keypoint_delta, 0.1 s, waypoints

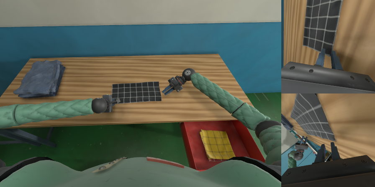R 183 726 522, -73 62 -29, 68 72 -16, 19. L -200 741 447, 14 80 59, 2 59 -81, 20. Base. Head 0 54. Camera 1585, 0 82 58, 100 0 0

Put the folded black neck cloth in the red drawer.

R500499499497498501503504499 L500499501 B500500500 E500500
